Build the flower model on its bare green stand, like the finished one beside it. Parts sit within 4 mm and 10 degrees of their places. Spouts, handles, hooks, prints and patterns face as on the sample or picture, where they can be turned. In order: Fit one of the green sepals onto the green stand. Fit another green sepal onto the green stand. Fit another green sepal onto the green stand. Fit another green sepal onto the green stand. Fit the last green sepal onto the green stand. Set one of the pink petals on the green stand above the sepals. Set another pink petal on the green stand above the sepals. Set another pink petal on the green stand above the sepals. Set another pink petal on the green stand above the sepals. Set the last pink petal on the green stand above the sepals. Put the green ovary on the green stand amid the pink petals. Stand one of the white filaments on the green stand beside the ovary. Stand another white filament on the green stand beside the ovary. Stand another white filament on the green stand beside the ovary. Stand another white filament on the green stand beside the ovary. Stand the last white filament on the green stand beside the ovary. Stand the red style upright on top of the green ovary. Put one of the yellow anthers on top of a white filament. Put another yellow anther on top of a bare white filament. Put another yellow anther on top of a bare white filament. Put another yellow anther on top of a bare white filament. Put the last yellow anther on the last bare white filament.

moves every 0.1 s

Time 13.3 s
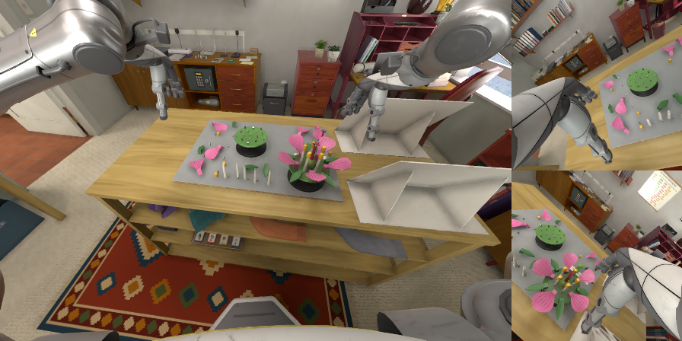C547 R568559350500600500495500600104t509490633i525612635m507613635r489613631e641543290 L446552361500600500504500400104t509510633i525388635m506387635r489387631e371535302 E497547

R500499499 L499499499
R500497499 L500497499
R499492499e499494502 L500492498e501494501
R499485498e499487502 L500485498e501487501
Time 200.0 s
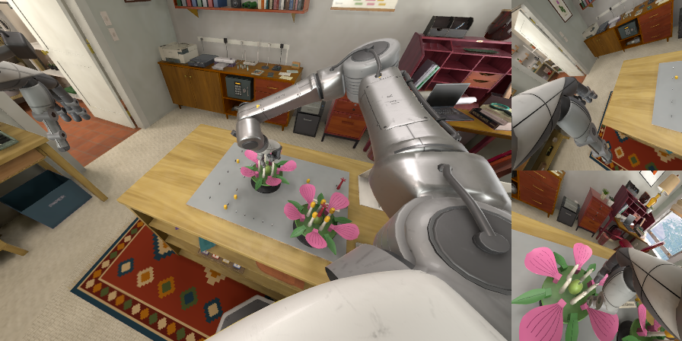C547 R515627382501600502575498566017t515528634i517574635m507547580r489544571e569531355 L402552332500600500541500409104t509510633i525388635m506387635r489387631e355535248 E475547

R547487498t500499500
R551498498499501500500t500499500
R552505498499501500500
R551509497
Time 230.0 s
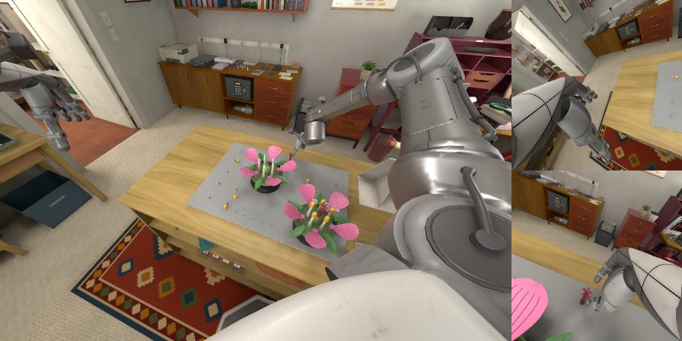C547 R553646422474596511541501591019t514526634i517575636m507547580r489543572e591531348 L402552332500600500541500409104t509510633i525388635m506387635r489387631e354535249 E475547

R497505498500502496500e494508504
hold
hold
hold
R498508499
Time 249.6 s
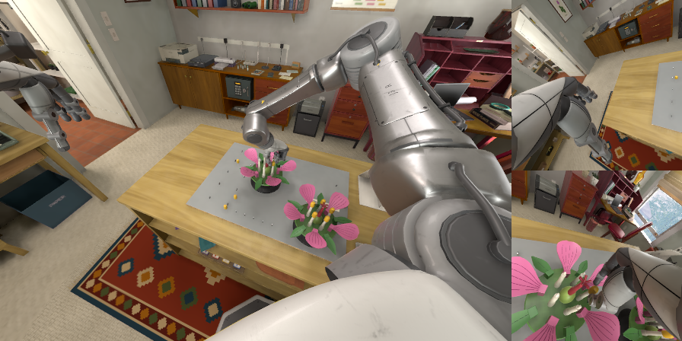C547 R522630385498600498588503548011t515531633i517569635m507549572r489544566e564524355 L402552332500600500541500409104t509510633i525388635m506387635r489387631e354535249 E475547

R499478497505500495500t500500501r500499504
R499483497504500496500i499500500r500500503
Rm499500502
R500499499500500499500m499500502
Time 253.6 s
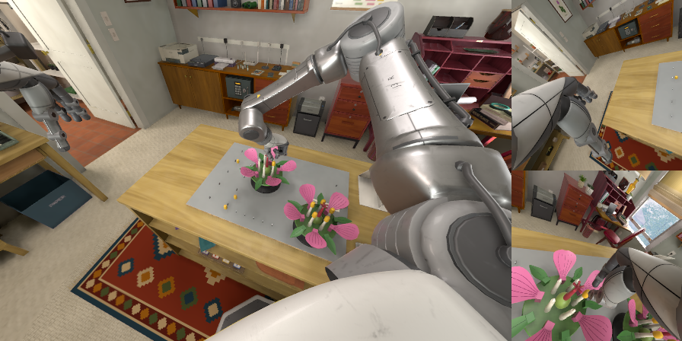C547 R522622385504600502588496547000t517539634i517563635m507547580r489543571e561519354 L402552332500600500541500409104t509510633i525388635m506387635r489387631e354535249 E475547

hold
hold
R508492496500503500500t499495500i499505500
R517488492500506500500t499491500i499508500
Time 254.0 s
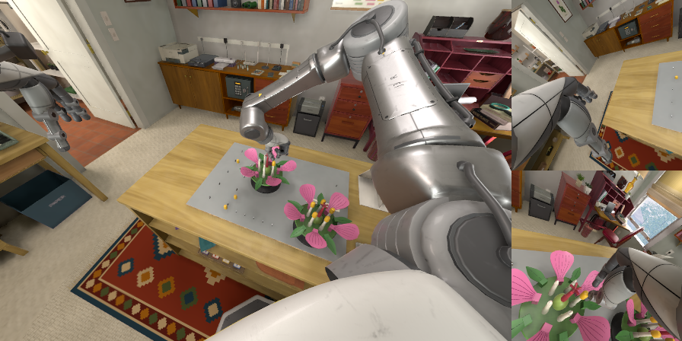C547 R524621384504600502589495545003t516536634i517565635m507547580r489543571e563518354 L402552332500600500541500409104t509510633i525388635m506387635r489387631e355535248 E475547

R532496486500511501500t498489500i499511500
R545509482500515501500t498491500i499509500
R551516480500516501500
R551517480500517501500
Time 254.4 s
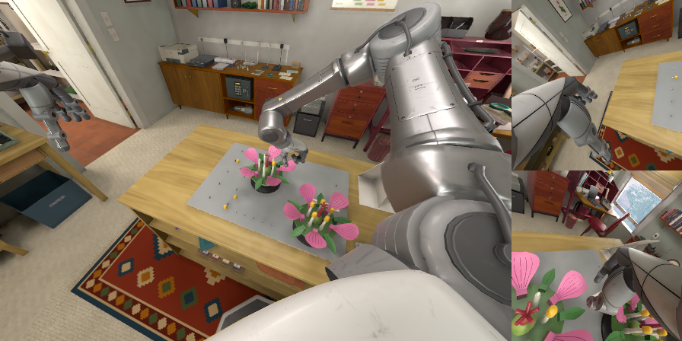C547 R539624378503600502596497528018t515526634i516575635m507547580r489543571e575519351 L402552332500600500541500409104t509510633i525388635m506387635r489387631e354535249 E475547

R550516479500517501500
R550516479500517500500
R549516479499517500500e530507489
R549516479499517501500e533508486
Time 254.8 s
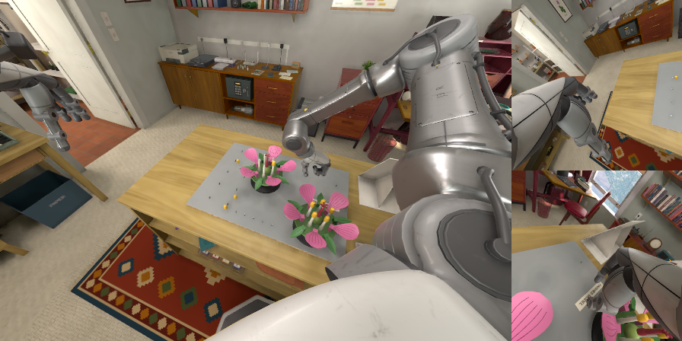C547 R563632368502600501600498500019t514526634i516575635m507547580r489543571e591522346 L402552332500600500541500409104t509510633i525388635m506387635r489387631e354535249 E475547

R550516479500517501500e537514483
R551516479500517500500e537515481
R550516479500517500500
R549516480499517501500
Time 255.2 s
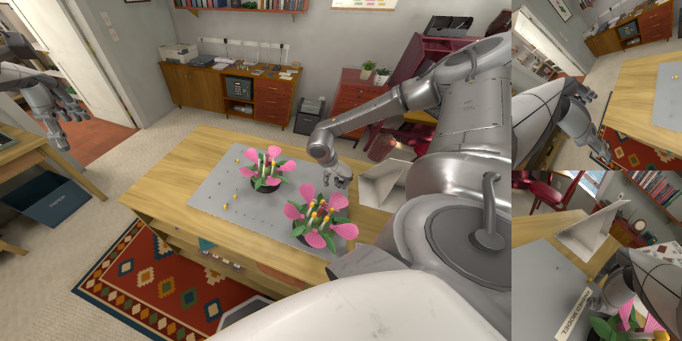C547 R584639359501600501597499474019t514526634i516575635m507547580r489543571e607527337 L402552332500600500541500409104t509510633i525388635m506387635r489387631e354535249 E475547

R547519480499517501500
R543524481500516500500e521514485
R531530486500513500500e509519496
R517533492500509500500e498520506
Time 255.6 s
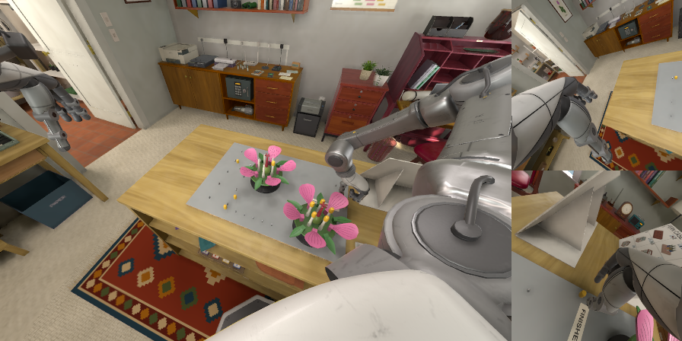C547 R600651353500600500589500454019t514526634i516575635m507547580r489543571e615533331 L401552332500600500541500409104t509510633i525388635m506387635r489387631e353535249 E475547

R506528497500505500500
R501520499
R499509499
hold
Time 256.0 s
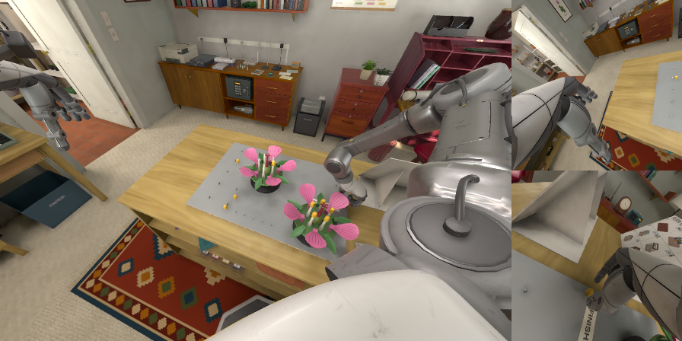C547 R601659352500600500587500451019t514526634i516575635m507547580r489543571e613538334 L401552332500600500541500409104t509510633i525388635m506387635r489387631e354535248 E475547

hold
R500499498
hold
hold
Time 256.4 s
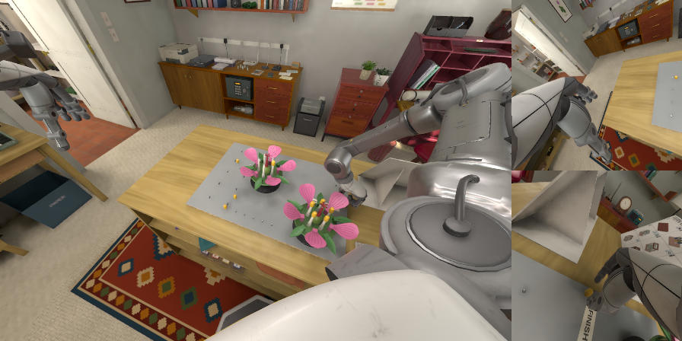C547 R601659352500600500587500452019t514526634i516575635m507547580r489543571e613538334 L401552332500600500541500409104t509510633i525388635m506387635r489387631e354535249 E475547

R499498499
R498498499
hold
hold
hold
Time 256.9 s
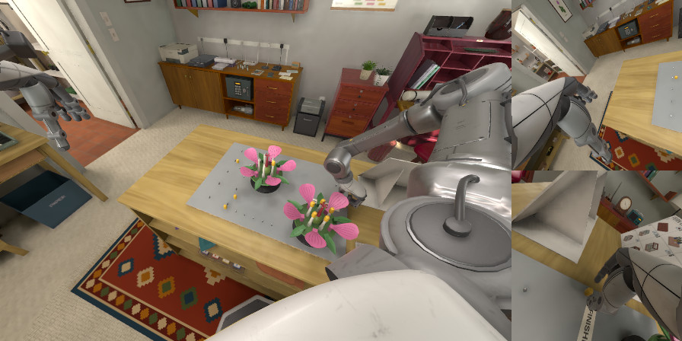C547 R601658352500600500587500452019t514526634i516575635m507547580r489543571e613538334 L402552332500600500541500409104t509510633i525388635m506387635r489387631e354535249 E475547

R500507498t501504500i500497500
R501515497t501505500i500496500
R501514498t501505500i500496500
R500508499t501504500i500496500
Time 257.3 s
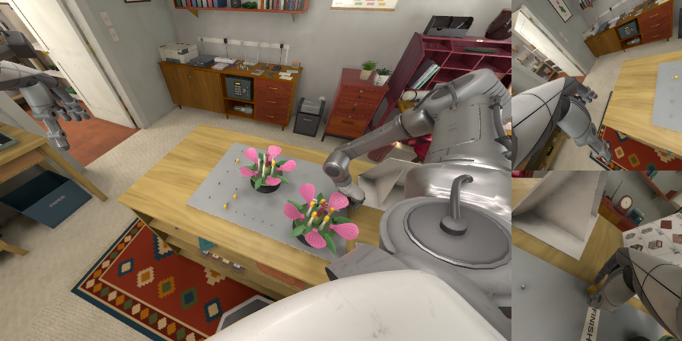C547 R601663352500600500587500452013t515530634i516572635m507547580r489543571e612541336 L401552332500600500541500409104t509510633i525388635m506387635r489387631e354535249 E475547

R500503498t500503500i500496500
R500500498t500503500i500495500
Rt500503500i500495500
Rt500503500i500495500
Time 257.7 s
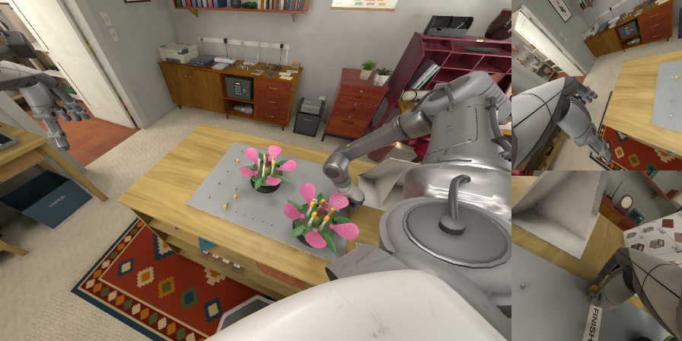C547 R601664352500600500587500451007t516534634i517568635m507547580r489543571e612542336 L402552332500600500541500409104t509510633i525388635m506387635r489387631e354535249 E475547

Rt501503500i501495500
Rt500501500
Rt501510497i502489496m500500499r500500499
Rt502522492i503479491m500500497r500500497
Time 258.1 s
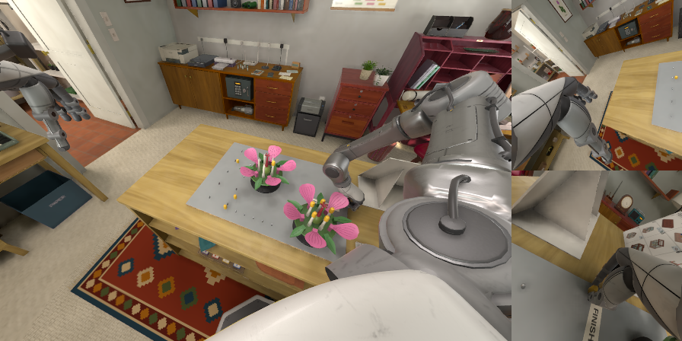C547 R601664352500600500587500452003t516535634i517563636m507547580r489543571e612542336 L401552332500600500541500409104t509510633i525388635m506387635r489387631e354535249 E475547

R499498499t503530487i505472486m500500496
R499494499t503530487i505474487r500500497
R499483499t503530488i505473487m500500497r500500497
R497472500500499500500t503529488m500500497r500500497
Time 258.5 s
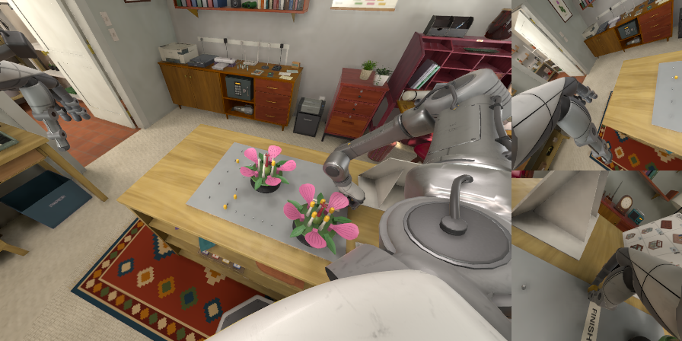C547 R601661352500600500588500452001t516537634i518562635m507547576r489543567e613540335 L401552332500600500541500409104t509510633i525388635m506387635r489387631e354535249 E475547

R490461504500498500500t503529488m500500497r500500497
R482456508500497500500t503529487m500500497r500501497
R473458512t503529487m500500497r500501497
R466463516500498499500t503529487m500500497r500501497e486487510
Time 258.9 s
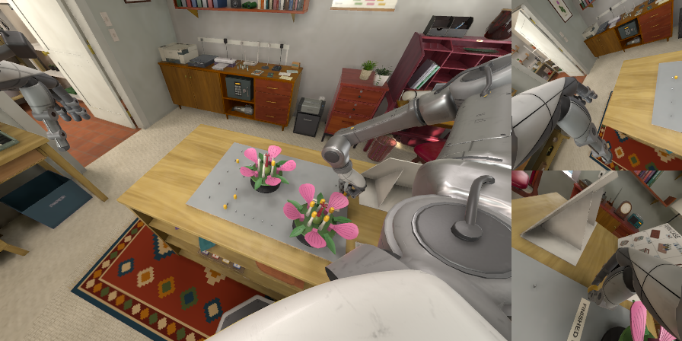C547 R594644356500600500589500455001t516537634i518562635m507547572r489544563e615532332 L401552332500600500541500409104t509510633i525388635m506387635r489387631e354535249 E475547

R461469520500497499500t503529488m500500497r500501498e478490517
R457474522500497500500t503529488m500501498
R456479522499498500500t503529488m500501498r499502499
R455482522500498500500t503529487
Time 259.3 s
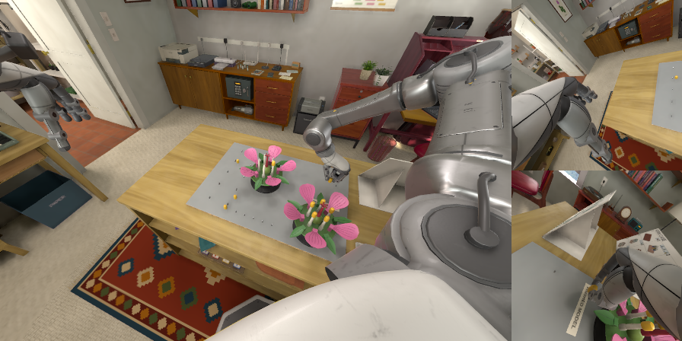C547 R577633365500600500591500458001t516537634i518562635m507548568r489546561e605529339 L402552332500600500541500409104t509510633i525388635m506387635r489387631e354535249 E475547

R455485522500497500500t504529487
R454487522500497500500t504529487
R453489522500497500500t504529488
R453489523501497500500t504529488e458502520
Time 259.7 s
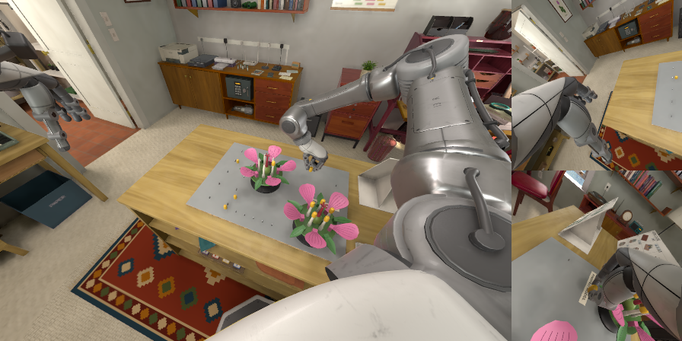C547 R558628375501600499592499462001t516538634i518562635m507548568r488547560e591530348 L402552332500600500541500409104t509510633i525388635m506387635r489387631e354535249 E475547

R454489523501498500500t504529488e457502518
R454489523501498500500t504529488e456504516
R454489523501497501500t504529487e456506514
R455490522500497501500t504529487e457506511
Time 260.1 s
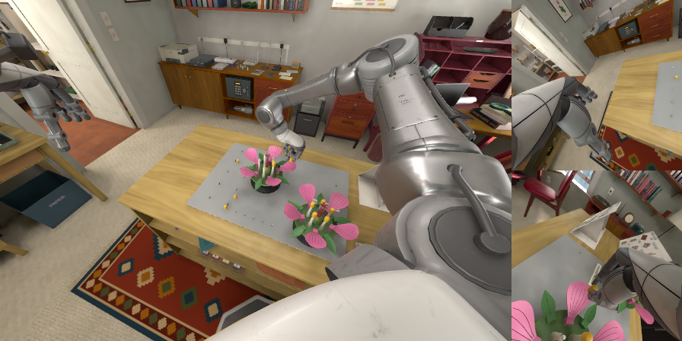C547 R538624386501600500594499465001t516537634i518562635m507548568r488547560e573531354 L402552332500600500541500409104t509510633i525388635m506387635r489387631e354535248 E475547

R460494520500497500500t504529488
R465498517501498500500t504529488
R477505511t504529488
R489509505501499500500t504529488
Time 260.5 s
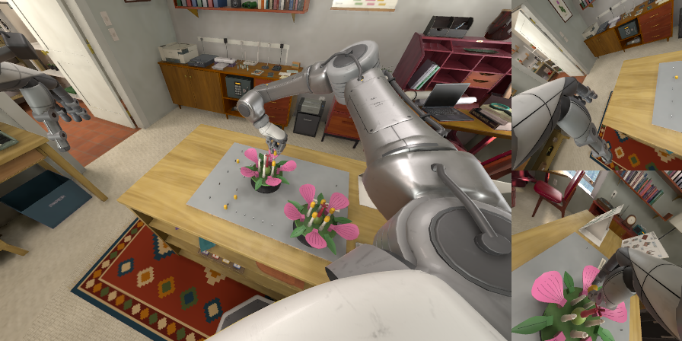C547 R524623393501600499595499467001t516537634i518562635m507548568r488547560e558534357 L402552332500600500541500409104t509510633i525388635m506387635r489387631e354535248 E475547

R498507501t505529487
R501502499
hold
hold
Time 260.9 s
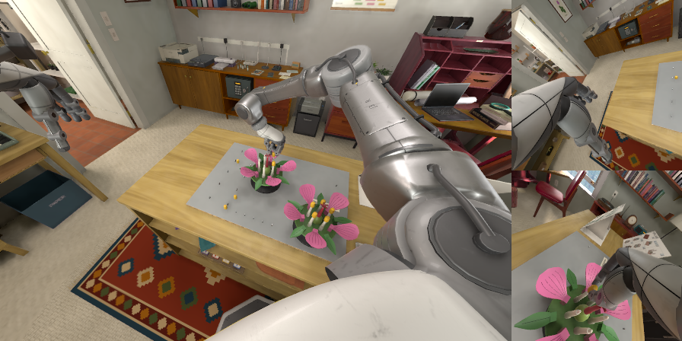C547 R522625394501600500595499468001t516538634i518562635m507548568r488547560e557536358 L402552332500600500541500409104t509510633i525388635m506387635r489387631e354535248 E475547

hold
hold
R501499499
R502499499
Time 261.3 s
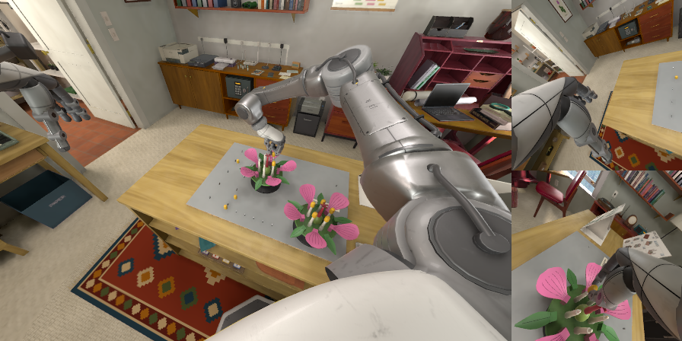C547 R522625394501600500595499468001t516538634i518562635m507548568r488547560e557535358 L402552332500600500541500409104t509510633i525388635m506387635r489387631e354535248 E475547

hold
hold
hold
R500501498
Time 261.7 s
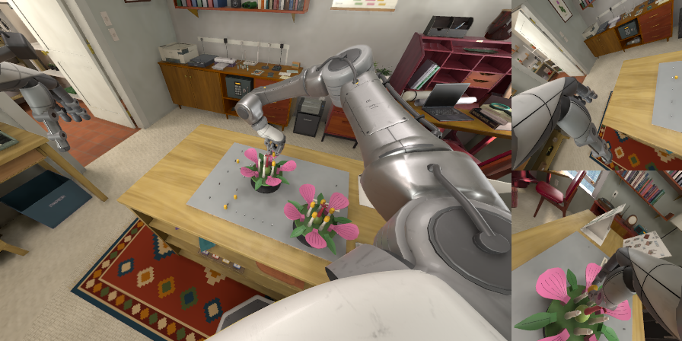C547 R522625394501600500595499468001t516538634i518562635m507548568r488547560e557535358 L402552332500600500541500409104t509510633i525388635m506387635r489387631e354535248 E475547

R500503497
R500503497
R500502498
R501503499
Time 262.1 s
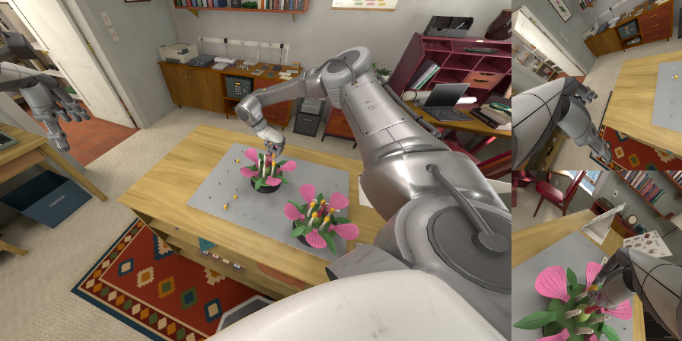C547 R522627394501600500595499468001t516538634i518562635m507548568r488547560e557536358 L402552332500600500541500409104t509510633i525388635m506387635r489387631e354535248 E475547

R501504499
R501503498
hold
hold
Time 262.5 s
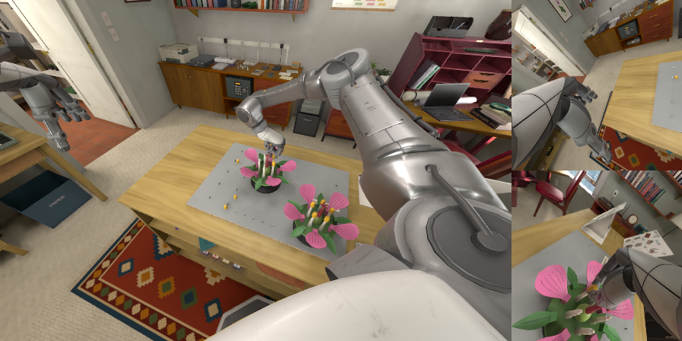C547 R522628394501600500595499468001t516538634i518562635m507548568r488547560e557537358 L402552332500600500541500409104t509510633i525388635m506387635r489387631e354535248 E475547

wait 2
R501502499499500501500
R502504500499500503500
R502507500
R502508499
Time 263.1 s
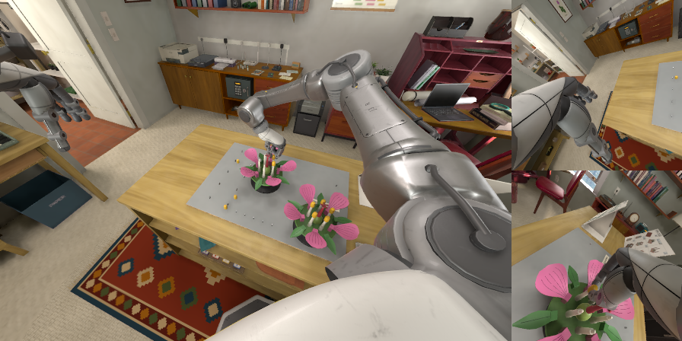C547 R522630394498600499595501468001t516538634i518562635m507548568r488547560e558538358 L402552332500600500541500409104t509510633i525388635m506387635r489387631e354535249 E475547

R501508499
R501507499
R501507499
hold
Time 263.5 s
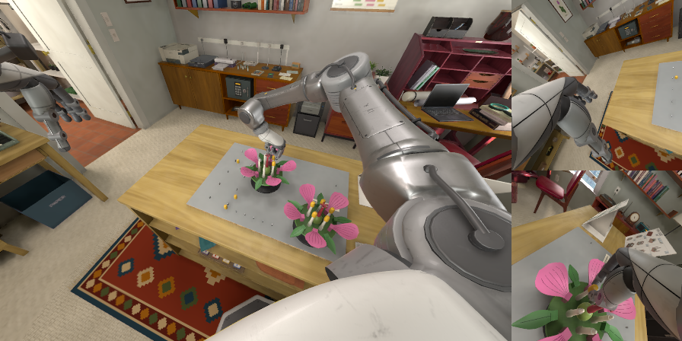C547 R523631394498600499595501468001t516538633i518562635m507548568r488547560e558539359 L402552332500600500541500409104t509510633i525388635m506387635r489387631e354535249 E475547

R501504499
R501501499
R501501499499500500500
Rt507529488
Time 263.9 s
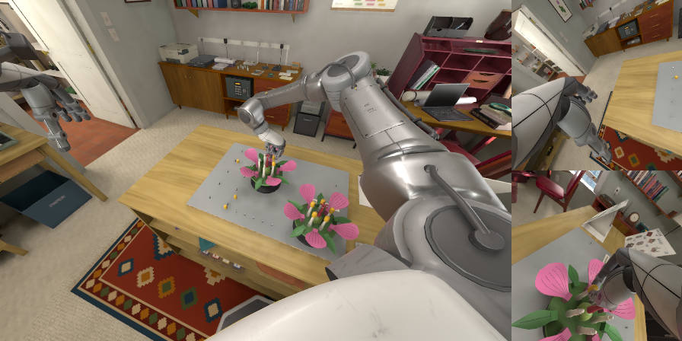C547 R523630394498600499595501468001t516538633i518562635m507548568r488547560e558539358 L402552332500600500541500409104t509510633i525388635m506387635r489387631e354535249 E475547

Rt507529488
Rt507529488
Rt506522492i503479491
R500500499t502508498i501493498
R500499499t500499500i499500500
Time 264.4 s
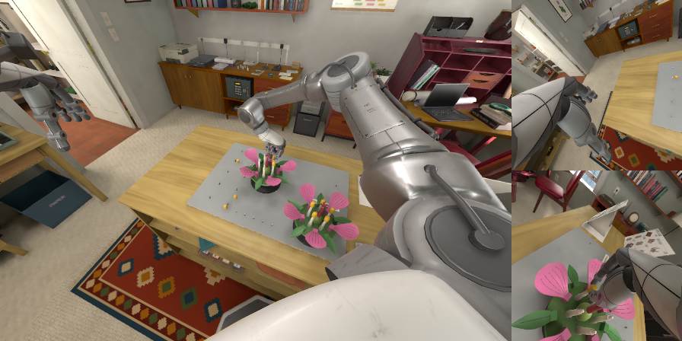C547 R522630394498600498595501468002t516537634i521562635m507548568r488547560e558539358 L402552332500600500541500409104t509510633i525388635m506387635r489387631e354535249 E475547

Ri497501500
Ri499501500
R500499499t500500499
R500498499t500498499i500503499
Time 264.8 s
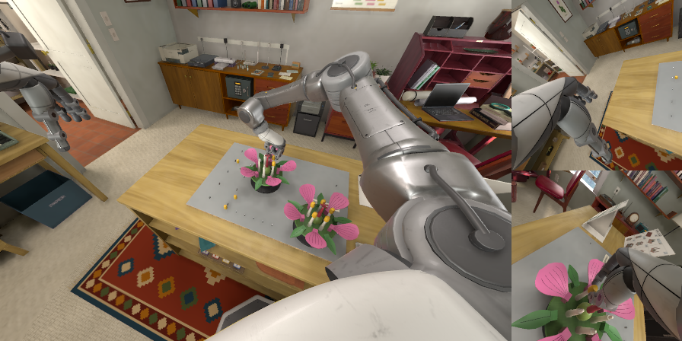C547 R522630394498600498595501468005t516535634i519564636m507548568r488547560e558538358 L402552332500600500541500409104t509510633i525388635m506387635r489387631e354535248 E475547

R500496499t499494500i499507500m500499503r500499503
R501492499t499491501i498512500m500500505r500499506
R501483499i498509500m500500506
R500473498500499500500i499504500m500500507r501499505
